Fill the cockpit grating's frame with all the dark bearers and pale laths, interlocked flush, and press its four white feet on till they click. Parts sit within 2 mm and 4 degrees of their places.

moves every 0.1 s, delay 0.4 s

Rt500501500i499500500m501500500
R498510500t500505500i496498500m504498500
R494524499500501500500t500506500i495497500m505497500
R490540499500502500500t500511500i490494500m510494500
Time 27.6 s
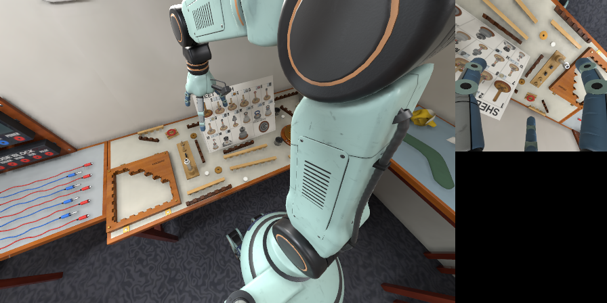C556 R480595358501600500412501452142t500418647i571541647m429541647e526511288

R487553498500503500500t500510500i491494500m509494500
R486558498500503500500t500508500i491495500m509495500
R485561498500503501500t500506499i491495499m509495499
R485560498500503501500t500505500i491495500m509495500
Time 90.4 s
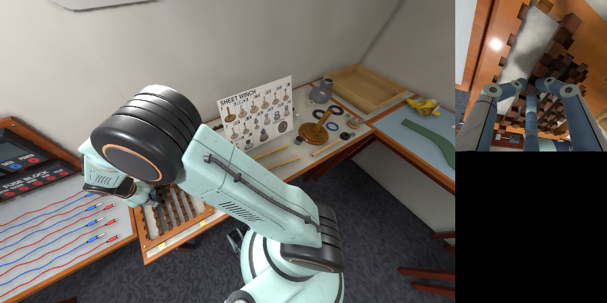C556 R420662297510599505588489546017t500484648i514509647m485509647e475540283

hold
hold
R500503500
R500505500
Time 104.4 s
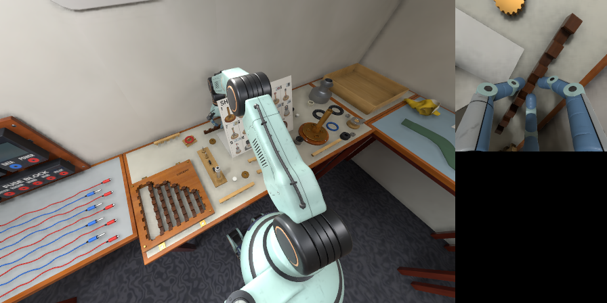C556 R490668410503600494453507588022t500481647i517510647m483510647e514567341

Ri495496499
Rt500506498i497498498m504497498
Rt500509497i496497497m507495497
R500499500t500507498i498498498m505496498
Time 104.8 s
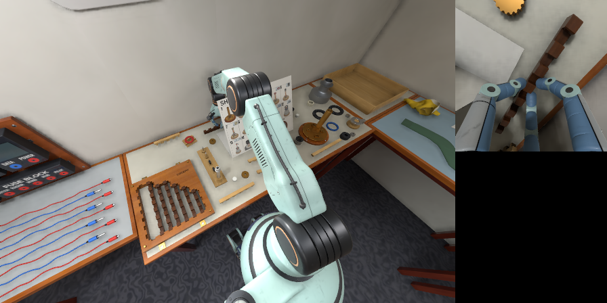C556 R490668410503600494453507588018t500481647i513508647m486508648e514566341

R500495500t500505498
R500487500i497497498m504495498
R500473500
R500464501
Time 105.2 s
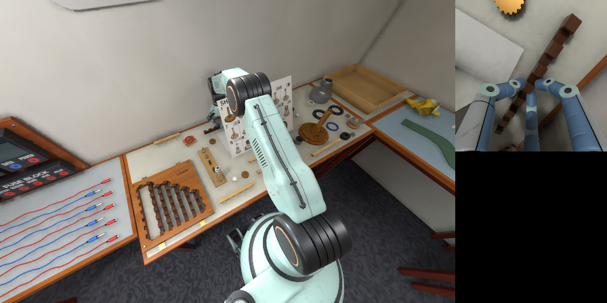C556 R490668410503600494453507588016t500482647i512508647m488508647e514566341

R500476500
R500491500
Rt500506498i497496499
hold
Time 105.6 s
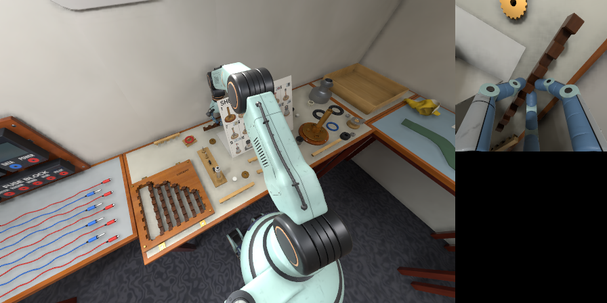C556 R490657410503600494453507588016t500482647i512508646m487508647e515561339

R498499499500499500500i497496498m504494497
R489491491500495499500
R477483482500491499500
R465482470500486499500
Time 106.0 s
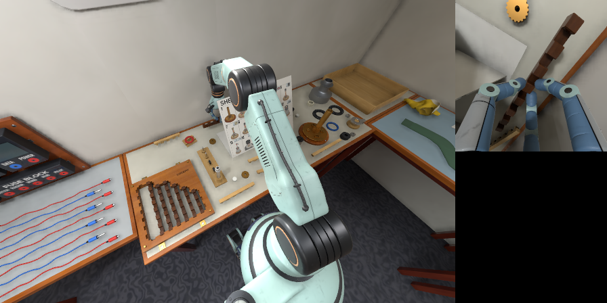C556 R490655410503600494453507588016t500482647i512508647m487508647e515560339

R458486460500482499500t500507497i497496498
R458490451499480499500
R463494446500480499500
R467497443500480500500
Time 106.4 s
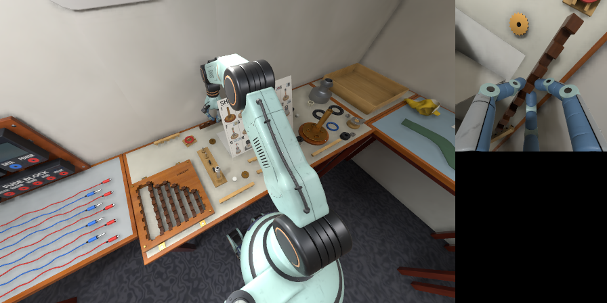C556 R481650403505600494442507581016t500482647i512508646m487508647e510554334

R469498441500480500500
R471499442500480500500
R471499442499480500500
R472499442499481501500
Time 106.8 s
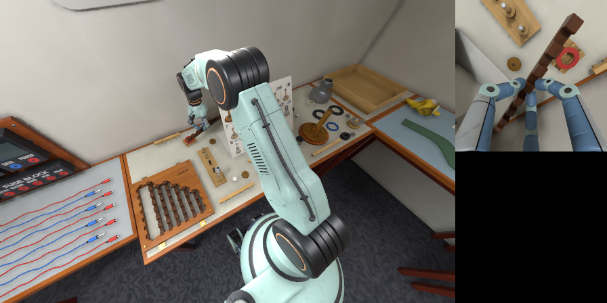C556 R464647380507600497420508560016t500482647i512508646m487508647e503542321

R471500441500481501500
R472500441500480500500
R472499441499480500500
R471500441499480501500i498495498
